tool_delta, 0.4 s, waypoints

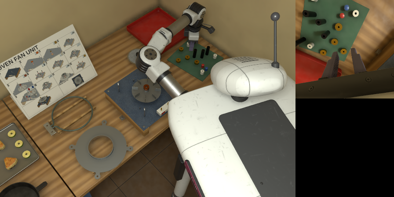R 225 1157 1116, 0 100 0, -8 0 -100, 29. Base. Camera 1311, 0 83 56, 100 0 0

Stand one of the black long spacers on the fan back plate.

R533443546500500479500 B500500500
